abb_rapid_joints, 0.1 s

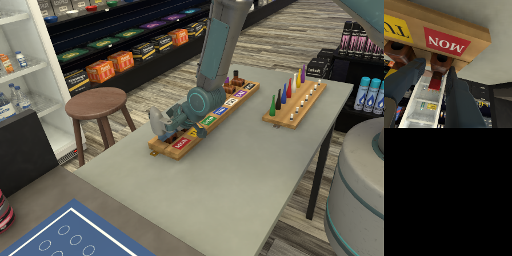R joints -32 47 116 21 -29 -7, 599 303 50, 67 22 -71, -29 96 2, 48. Torso joints 248. Base. Camera -75 642 559, 69 -47 -55, -60 -80 -8
MoveAbsJ [-31.9,46.7,116.4,20.8,-29.1,-6.8], vmax, fine, tool0;
g_MoveTo 47.9;
Set_torso [248.1];
Set_base [0.0,0.0,0.0];

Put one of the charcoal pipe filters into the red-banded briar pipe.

MoveAbsJ [-31.8,42.6,119.2,20.8,-27.5,-7.7], vmax, fine, tool0;
g_MoveTo 27.9;
Set_base [0.1,0.0,0.0];
